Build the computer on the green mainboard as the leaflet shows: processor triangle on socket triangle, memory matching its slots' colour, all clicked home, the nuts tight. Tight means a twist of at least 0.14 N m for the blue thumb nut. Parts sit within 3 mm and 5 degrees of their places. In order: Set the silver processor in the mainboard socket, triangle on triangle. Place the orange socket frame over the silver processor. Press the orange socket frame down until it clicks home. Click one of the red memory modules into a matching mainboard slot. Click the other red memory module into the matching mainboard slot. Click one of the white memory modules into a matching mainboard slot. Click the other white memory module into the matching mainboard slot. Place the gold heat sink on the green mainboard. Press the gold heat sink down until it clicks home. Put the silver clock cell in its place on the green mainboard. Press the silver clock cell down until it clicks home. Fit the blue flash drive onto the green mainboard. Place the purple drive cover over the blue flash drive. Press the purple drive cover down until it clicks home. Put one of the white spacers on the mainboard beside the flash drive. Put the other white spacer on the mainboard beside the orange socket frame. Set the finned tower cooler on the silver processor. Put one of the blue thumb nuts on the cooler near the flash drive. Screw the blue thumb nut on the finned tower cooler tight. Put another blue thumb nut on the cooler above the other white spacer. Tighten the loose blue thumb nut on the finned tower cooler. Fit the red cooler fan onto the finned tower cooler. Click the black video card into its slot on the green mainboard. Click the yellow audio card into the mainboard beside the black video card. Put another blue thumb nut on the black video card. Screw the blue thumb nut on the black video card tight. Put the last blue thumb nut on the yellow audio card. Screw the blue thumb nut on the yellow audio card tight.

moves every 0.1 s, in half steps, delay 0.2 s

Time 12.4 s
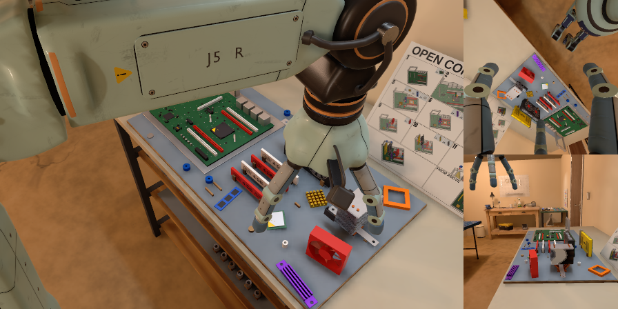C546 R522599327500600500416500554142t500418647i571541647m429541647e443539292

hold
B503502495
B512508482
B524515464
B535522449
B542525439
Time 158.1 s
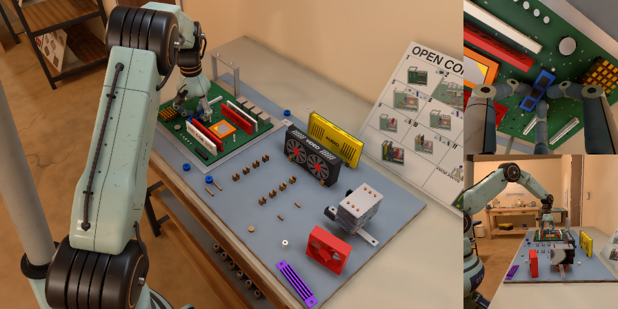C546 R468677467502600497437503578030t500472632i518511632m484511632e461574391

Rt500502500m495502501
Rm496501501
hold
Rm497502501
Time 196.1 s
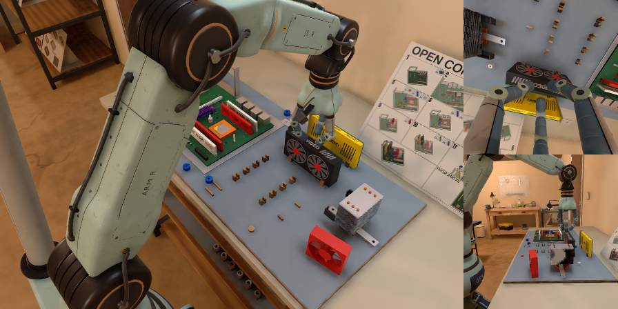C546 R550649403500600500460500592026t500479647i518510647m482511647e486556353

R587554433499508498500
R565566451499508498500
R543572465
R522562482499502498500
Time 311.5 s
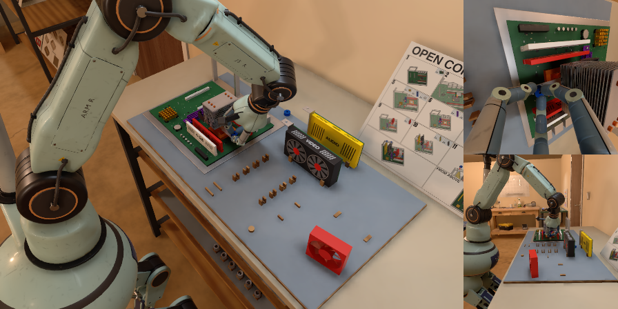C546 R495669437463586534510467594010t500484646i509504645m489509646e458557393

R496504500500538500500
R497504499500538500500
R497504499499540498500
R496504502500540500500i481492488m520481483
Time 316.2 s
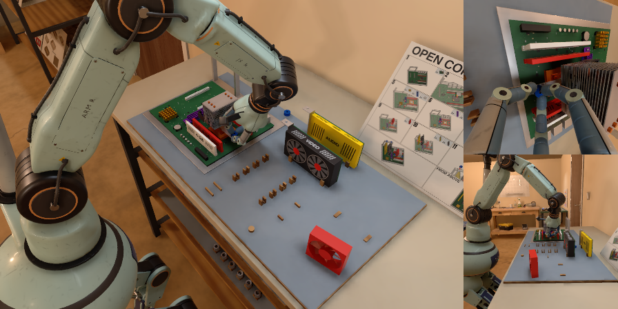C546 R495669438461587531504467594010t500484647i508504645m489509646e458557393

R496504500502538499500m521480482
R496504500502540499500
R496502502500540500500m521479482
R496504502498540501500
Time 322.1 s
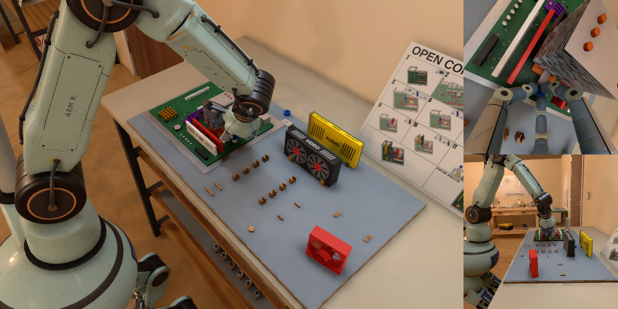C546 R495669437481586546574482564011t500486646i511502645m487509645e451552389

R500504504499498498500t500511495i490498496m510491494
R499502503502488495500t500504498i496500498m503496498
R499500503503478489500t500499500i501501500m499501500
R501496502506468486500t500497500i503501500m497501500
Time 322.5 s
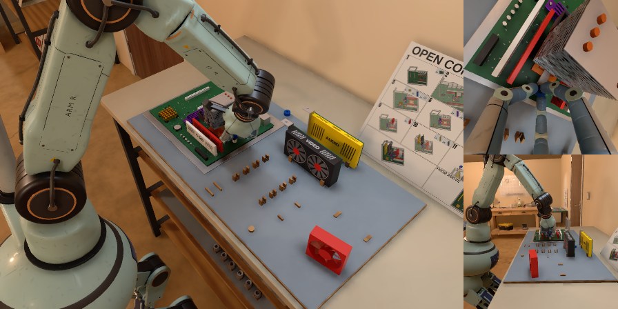C546 R495669437480587546569479569011t500485647i511502645m487509646e451552389

R502492499508460485500t500496500i504502500m497502500
R505492497508446485500m497502500
R506492499507436487500i504503501m499500500
R505496502504432494500t500499500i503504501
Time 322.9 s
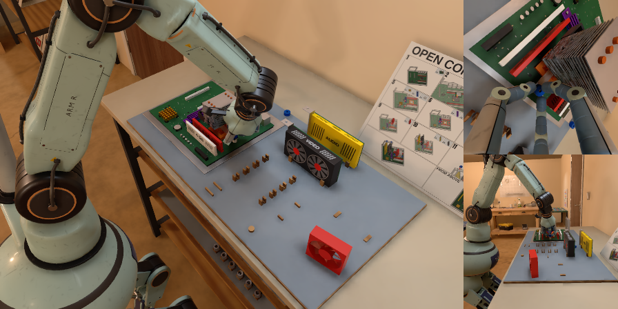C546 R496667437474587543538469587019t500481647i514504645m484511646e452552389

R505502504502436499500i503504501m500499501
R501508506500452500500t500499500i502504501
R496512506498470501500m499500501
R496510505500486500500
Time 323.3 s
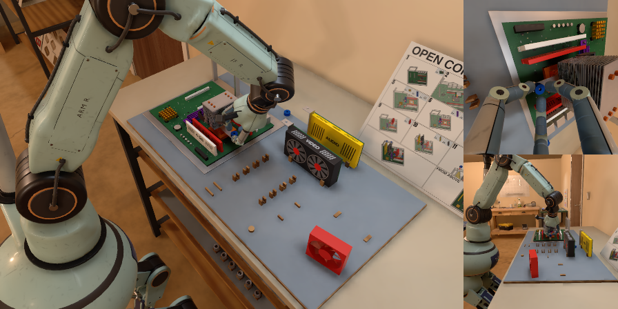C546 R496668437460587530499467594023t500480647i517509646m483510647e458558393

R496506502
hold
hold
hold
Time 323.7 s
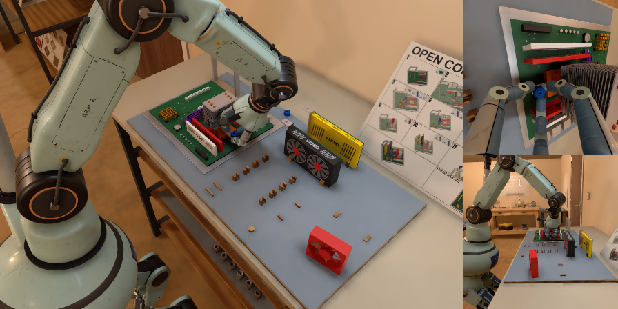C546 R495669438459587529496467594023t500480647i517509646m483510647e459559394

Rt500505500i496498500m505497500
hold
Rt500505500i496498500m505497500
Rt500501499i496498500m501499499
Ri496498500
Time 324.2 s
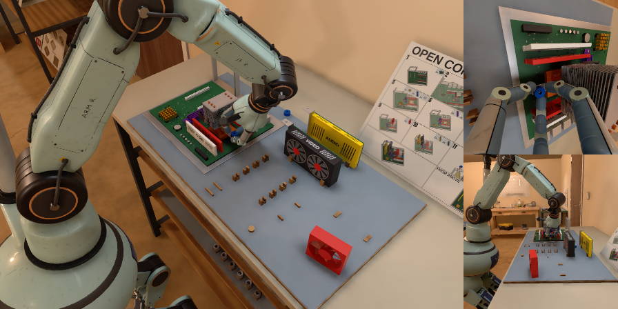C546 R495669438459587528496467594017t500483647i513507647m485509648e459559394

Ri496498500
Ri499500500m502498499
Rt500509496i491495494m512493494
Rt500516492i482490487m521488487
Rt500521489i476486482m526485482
R500502500t500517491i484490490m521487486
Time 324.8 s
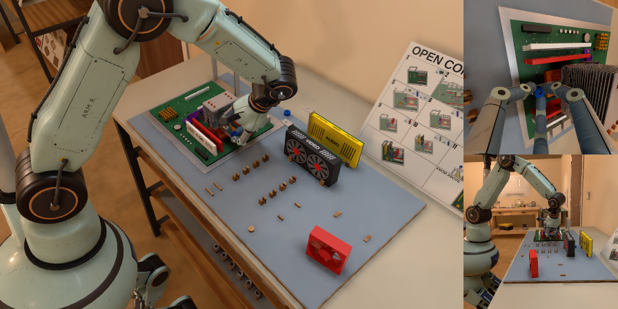C546 R495669438459587529496467594012t500484646i508505644m487508647e459559394

Rt500517492i486491492m520487487
Rt500518491i484490490m522485485
Rt500520489i483489488m523484483
Ri482488487m524484482
R500502500500508500500
R498502501500524500500
R497502499500536500500
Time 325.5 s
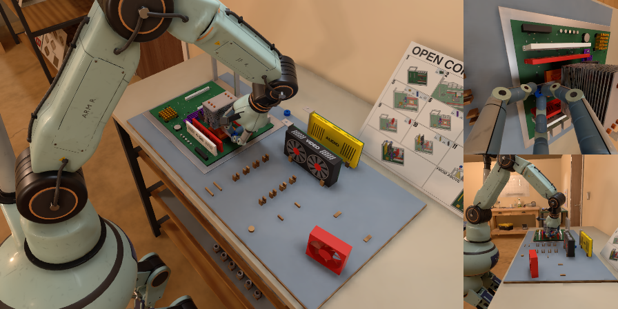C546 R495669438459586529498467594010t500484646i508505644m488508646e459559394

R496502497500540500500m521483483
R496502500500538500500
R497502499500538500500t500520489i481491487m520480483
R496504500500538500500
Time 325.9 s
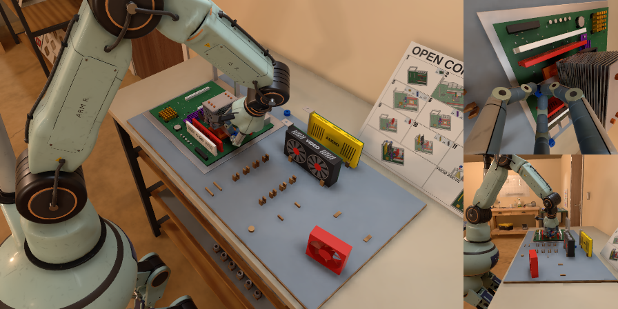C546 R495669437470587540527468591010t500485646i509503644m490511646e456555391

R496504500499540498500i480492487m518478483
R496504500497540504500m517477483
R496504502496540513500
R498504501492542520500i479494487m516475483
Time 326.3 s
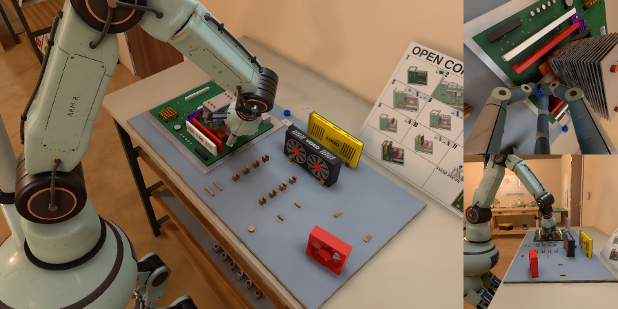C546 R495669437480587546552470580010t500485646i510502645m492511645e451552389

R498504501490542521500
R500504500493532517500t500520488i480497488m514473483
R500504500496516509500
Rt500520489i480499490m513470483
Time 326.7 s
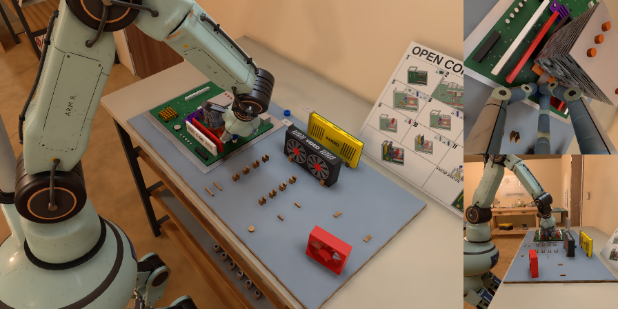C546 R495669438481586546573481566009t500485645i509500644m493513645e451552389

hold
Rt501519489i480501490m512469483
R499504498501494497500t500510495i491498495m510485492
R501502497503484492500t500501500i500500499m501500500
R501500497504472487500t500498500i502501500m498501500
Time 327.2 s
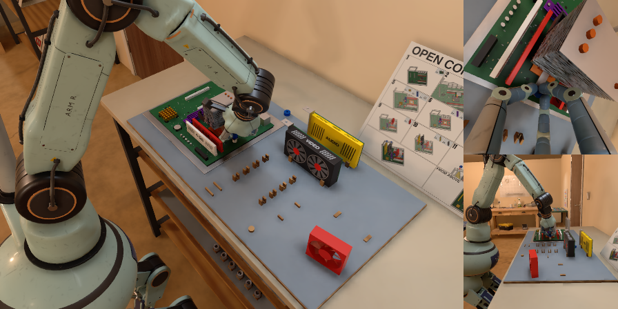C546 R495669438480587546573481566010t500485645i509500644m493513645e451552389

R503496496506464486500t500497500i503502500m496501500
R504492495508454485500
R505490497508442485500
R504494500504434491500i504504501m496499501
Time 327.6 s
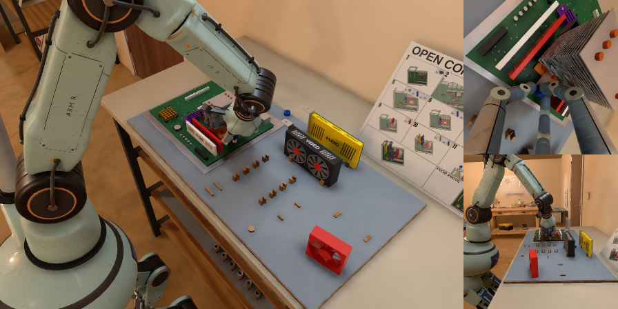C546 R495668437477586545550471582015t500482646i512502644m490514645e452552389

R505500504503430496500i504506501m495497501
R504506507500442500500t500499501i504506502m495497501
R499510507500462500500
R496510505500480500500i502503501m498499500
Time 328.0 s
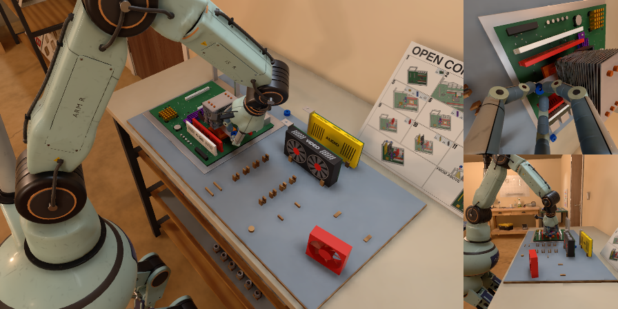C546 R496667437463587534509467594019t500481646i515506645m486512646e458557393

R495508503500492500500
Rm499499500
hold
Rt500499500
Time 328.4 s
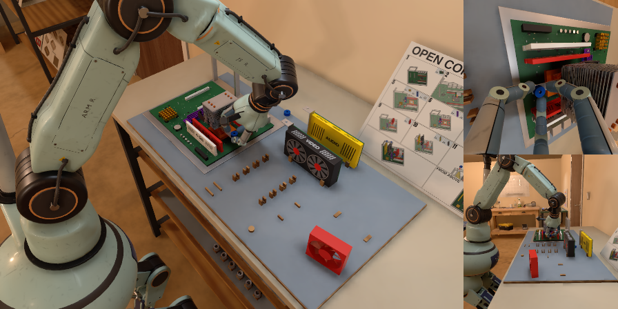C546 R495669438459587528496467594023t500481647i517510646m483510646e459559394

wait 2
Rt500505500i496498500m503498500
hold
Rt500505500i496498500m504498500
Rt500504500i495498500m499500500
Rt500501499i496498500
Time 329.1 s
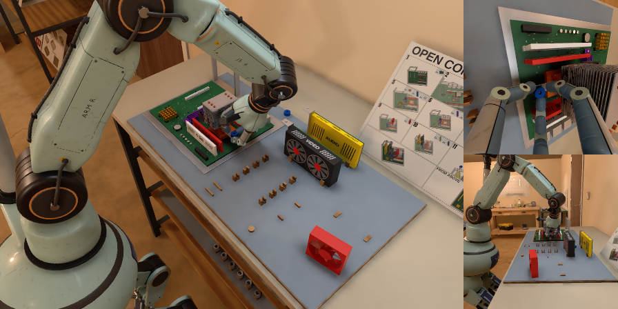C546 R495669437459587528496467594018t500483647i514508647m485509647e459559394

Ri496498500
hold
Rt500510496i491495494m510494495
Rt500518492i482490488m519489489
Rt500523488i476486482m525486484
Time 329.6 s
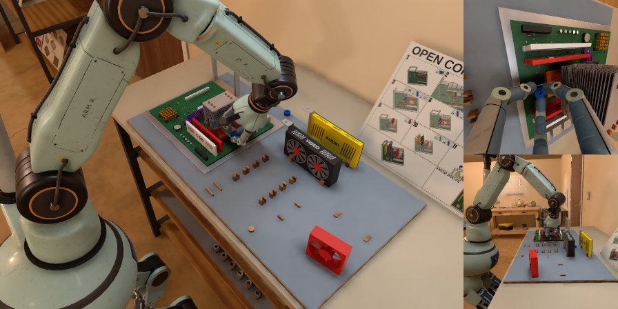C546 R495669437459587528496467594013t500484647i510506646m485508646e459559394

Rt500521489i482489488m522487486
Rt500521488i482489487m522486485
Rt500522488i482488487
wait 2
R498502501500516500500
R498502501500532500500
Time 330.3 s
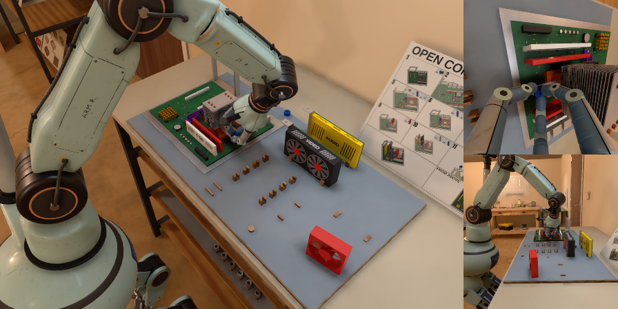C546 R495669437459587528496468595010t500485647i507505644m486508646e460559394

R498502501502538499500m521485485
R497502499502538499500i478488484m522486484
R497502499500538500500
R498502501500540500500
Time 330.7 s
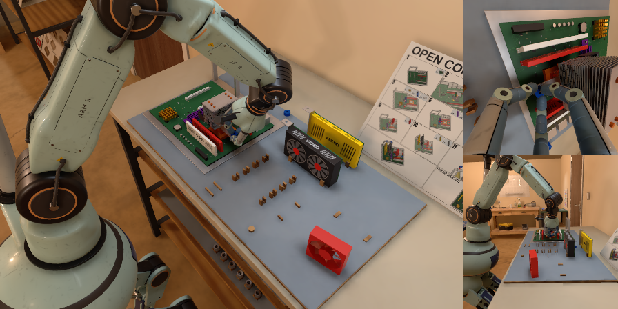C546 R495669437467586538520467592010t500486646i509503645m488510645e456556391

R496502502499540498500t500520489i477490484m520482485
R496504502500540500500i476492483m513481488
R497504504497540508500
R497504504493540517500i475493483m511479488
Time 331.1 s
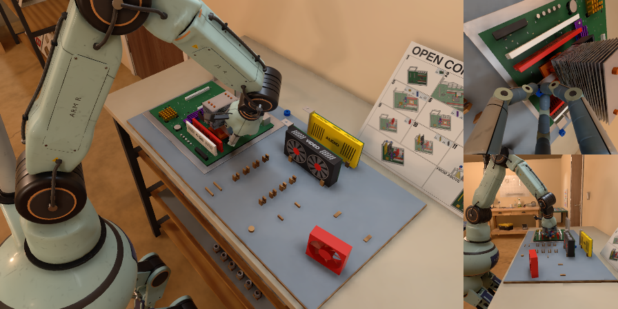C546 R495669437479587545546468583009t500486646i510501645m494513644e451552389

R500504504490540521500i475494483m510477488
R502504504492538520500i477492484m515482487
R501504502495524512500
hold
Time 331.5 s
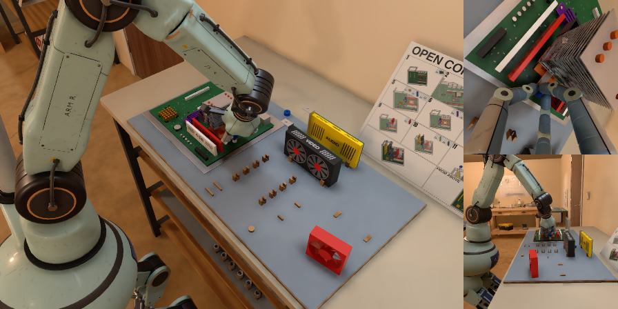C546 R495669437481587546571480567008t500487646i509499644m495514643e450551389

hold
R500500500
hold
hold
hold
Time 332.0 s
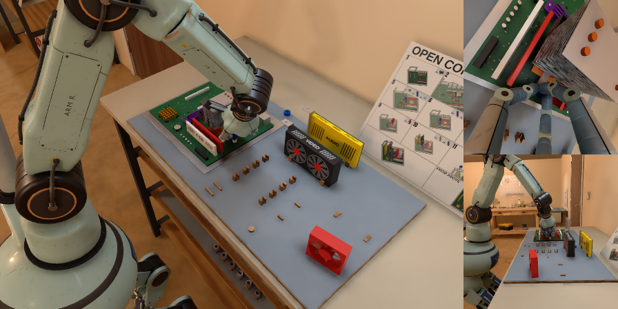C546 R495669437481587546574482564008t500487646i509499644m496514643e450551389

R503502501503488496500i479492485m513483488
R504504500504476491500t500514492i484495489m510485491
R504500498506468486500t500504497i496502497m500491498
R505496497507458483500t500495500i507508502m490497503
R507492496506446486500t500493500i509509502m488498503
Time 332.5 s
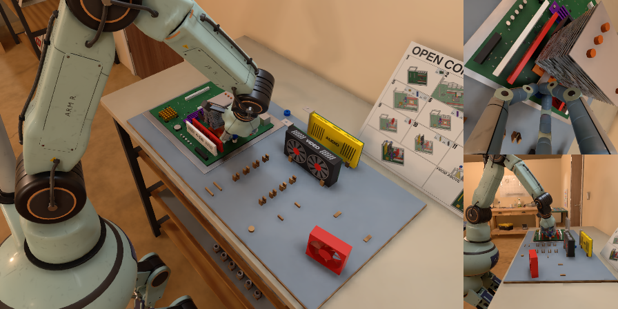C546 R495669437480586546562475574009t500487646i509500644m495514643e451552389

R509492495505436488500t500494500i510510503m488499503
R507498501504432494500i505505501m490498502
R503502505501434497500t500499501m496499501
R499508507500450500500m500499500
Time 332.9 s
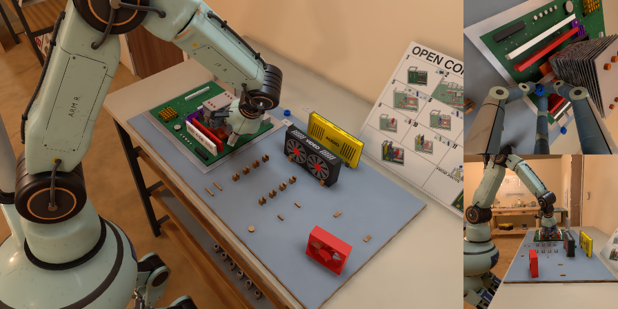C546 R496667437468587538521468592025t500479646i518510646m483511646e455555391

R496510506500470500500t500501500
R496508505500486500500m501500500
R496506502
R498504501
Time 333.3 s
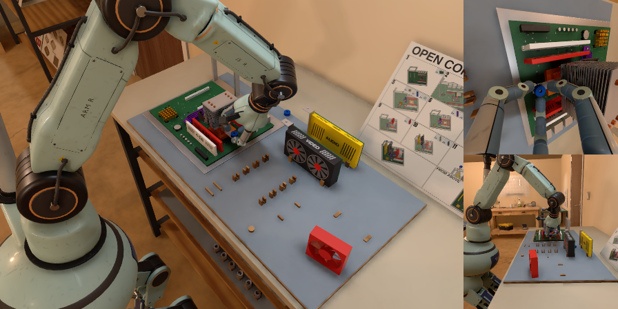C546 R495669438459587528497468595025t500480647i518510646m482510646e459559394

hold
hold
Rt500504500i497498500m504498500
hold
Rt500505500i496498500m504498500
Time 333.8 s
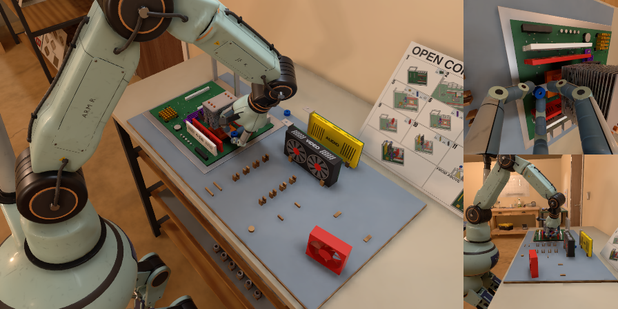C546 R495669438459587528496468595022t500481647i517509646m484509647e459559394

Rt500505500i496498500m501500500
Rt500505500
Rt500505500i496498500m500500499
Rt500500499i496498500
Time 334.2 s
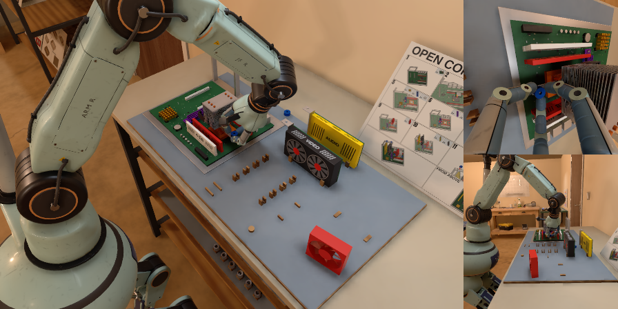C546 R495669437459587528496468595016t500485647i513507646m484509647e459559394

Ri496498500
Rt500507497i495497497m507496497
Rt500515494i486492491m516490492
Rt500522489i478488484m524486485
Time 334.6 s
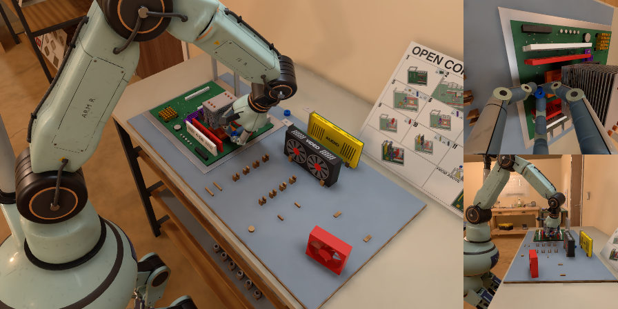C546 R495669438459587528496468595014t500485647i511506646m485509646e459559394

Rt500523487i477487483m524485483
Ri480489486
Rm524486484
Ri481489486
hold
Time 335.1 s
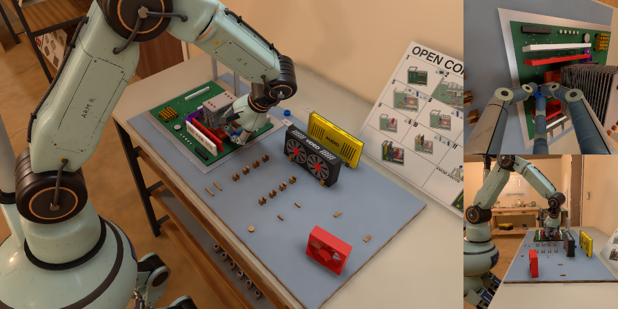C546 R495669437459587528497468595010t500486647i507504644m486508646e459559394

hold
R501504502502514499500
R500504500502530499500
R500504500500538500500
R498504501500538500500t500521488m524484482
R498504501499538498500
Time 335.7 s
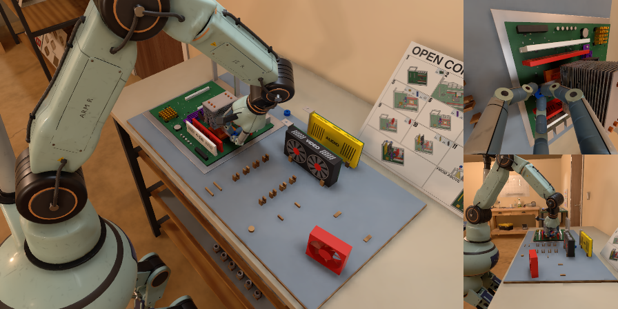C546 R495669437463587534510467594010t500486647i508504644m487510646e457556392

R498504501499540498500i479490485m522482483
R499504503502540499500
R497504504500540500500t500521489i476492485m519479484
R497504504496540509500i475494484m516478485
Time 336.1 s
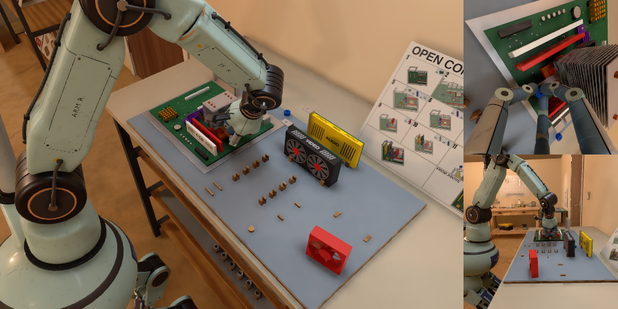C546 R495669437476587544540467586010t500486646i511502645m491512645e452553389

R498504505493540517500i474495483m510477488
R500504504492542520500t500522488i477492485m515481487
R500506504492538520500
R501506502496524513500
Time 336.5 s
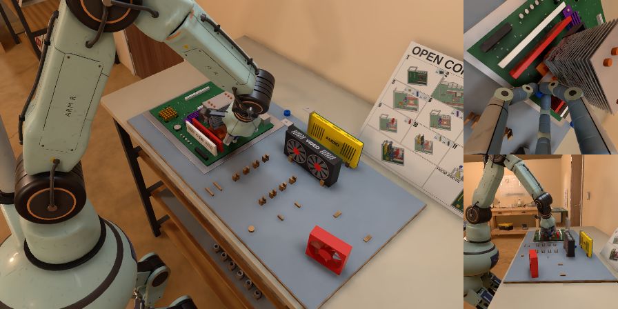C546 R495669437481587546566476571009t500487647i509499644m495514643e450551389

hold
R501504502498502501500
hold
hold
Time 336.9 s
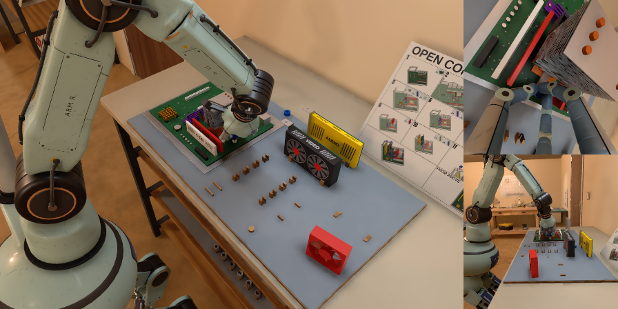C546 R495669437481587546574482564008t500488646i509499644m497515643e450551389

R503502501502490495500t500520489i480493486m513482488
R504500500503480489500t500514492i486496491m508485492
R504492495506474486500t500502497i499503498m497492499
R507486492507464483500t500494500i508508502m489497503
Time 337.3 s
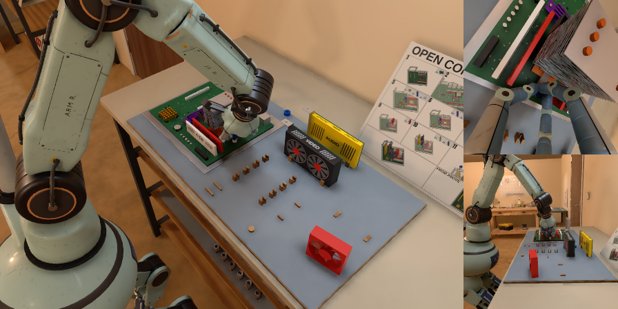C546 R495669437481587546569478569008t500487646i509499644m497514643e450551389

R512480492508440485500t500493500i510509502m487498503
R513482495507416487500t500494501i508509504m488499503
R513492503504412494500i503505502m493499502
R508498507501426497500t500499500m498499500
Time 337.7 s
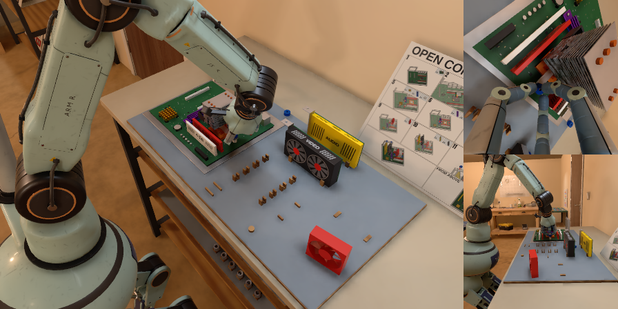C546 R496665436471587541530468590022t500480646i517508646m485511646e453553389

R503500505500456500500t500501500m500499500
Rt500501500
R500500500500498500500
hold
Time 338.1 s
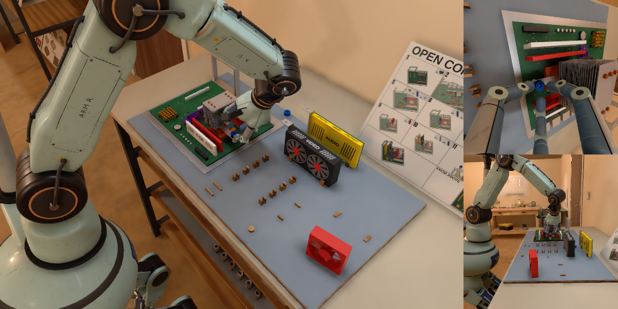C546 R497665436459587528496467594024t500480647i517510647m482510647e459558393

hold
hold
hold
R495510503
R492518506
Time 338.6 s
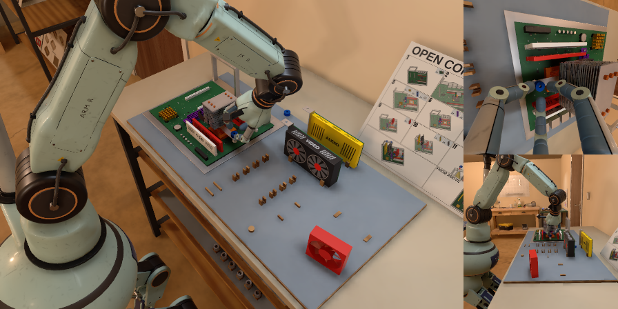C546 R497665436459587528496467594024t500480647i517510647m482510647e459558393

R492518506
R493514504
R495510503
R498506501
